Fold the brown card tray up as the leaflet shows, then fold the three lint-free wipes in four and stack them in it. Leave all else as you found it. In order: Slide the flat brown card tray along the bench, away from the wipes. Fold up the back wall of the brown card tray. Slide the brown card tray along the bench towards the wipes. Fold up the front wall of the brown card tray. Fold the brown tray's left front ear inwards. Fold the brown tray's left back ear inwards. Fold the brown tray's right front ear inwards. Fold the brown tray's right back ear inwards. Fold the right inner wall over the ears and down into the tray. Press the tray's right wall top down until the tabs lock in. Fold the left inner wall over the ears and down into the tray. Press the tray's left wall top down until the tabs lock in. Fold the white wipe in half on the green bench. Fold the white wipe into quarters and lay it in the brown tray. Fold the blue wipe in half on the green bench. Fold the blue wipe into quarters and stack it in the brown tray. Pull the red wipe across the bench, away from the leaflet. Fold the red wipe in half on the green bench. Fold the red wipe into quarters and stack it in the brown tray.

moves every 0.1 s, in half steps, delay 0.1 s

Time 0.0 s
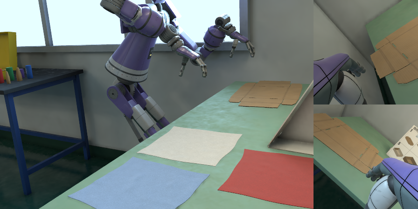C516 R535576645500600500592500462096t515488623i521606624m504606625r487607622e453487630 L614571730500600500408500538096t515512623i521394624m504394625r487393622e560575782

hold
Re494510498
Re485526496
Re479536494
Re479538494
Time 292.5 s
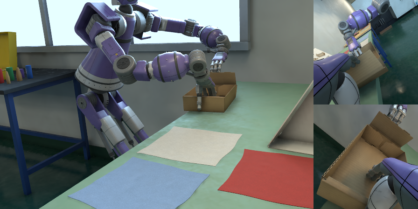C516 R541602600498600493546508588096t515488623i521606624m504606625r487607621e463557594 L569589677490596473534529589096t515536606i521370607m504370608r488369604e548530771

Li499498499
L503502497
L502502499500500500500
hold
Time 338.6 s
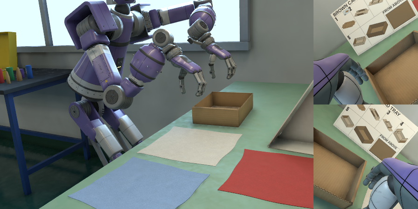C516 R524575556497600500584502446052t515513624i521581625m504580625r487581622e454580573 L561573606500600499415501553052t515486625i521419626m504419625r487419621e558501690

B502477500
B502474500
B502471500
B503469499
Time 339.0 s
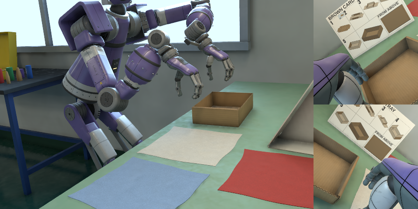C516 R520575548497600500584502446052t515513624i521581625m504580625r487581622e450580565 L557573597500600499415501553052t515486625i521419626m504419625r487419621e554501682

B503466499
B503464500
B503462500
B504460500
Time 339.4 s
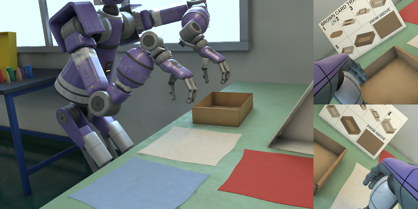C516 R513575535497600500584502446052t515513624i521581625m504580625r487581622e443580553 L550573584500600499415501553052t515486625i521419626m504419625r487419621e547501670

B504460500
B504459500
B504460499
B504461499
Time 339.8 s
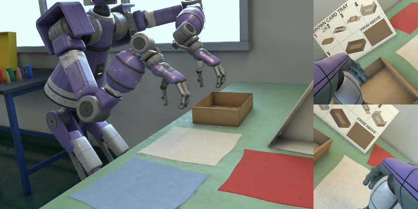C516 R506575519497600500584502446052t515513624i521581625m504580625r487581622e436580538 L543573569500600499415501553052t515486625i521419626m504419625r487419621e540501655

B503461500
B503463500
B503465500
B503467500
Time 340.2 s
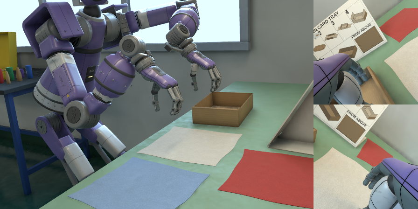C516 R498575505497600500584502446052t515513624i521581625m504580625r487581622e428580524 L535573555500600499415501553052t515486625i521419626m504419625r487419621e533501640

B503470500
B503473500
B502476500
B502479500
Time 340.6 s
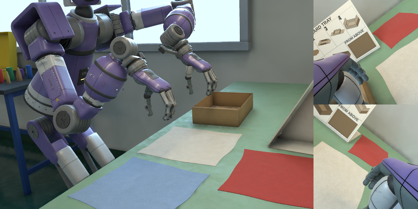C516 R493575494497600500584502446052t515513624i521581625m504580625r487581622e423580512 L530573544500600499415501553052t515486625i521419626m504419625r487419621e527501629

B501484500
B501488500
B501492500
hold
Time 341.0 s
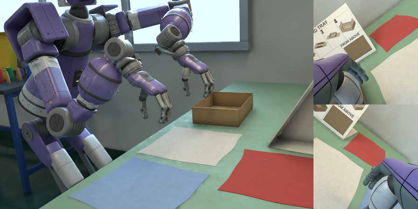C516 R490575488497600500584502446052t515513624i521581625m504580625r487581622e419580506 L527573538500600499415501553052t515486625i521419626m504419625r487419621e524501622

hold
hold
hold
hold
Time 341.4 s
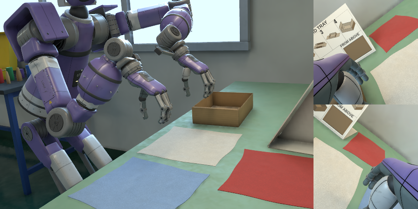C516 R490575488497600500584502446052t515513624i521581625m504580625r487581622e419580505 L527573538500600499415501553052t515486625i521419626m504419625r487419621e523501621

R509508496 L502508492
R521514493 L506518487
R532524490 L508530479
R539530488501500498500 L511538474
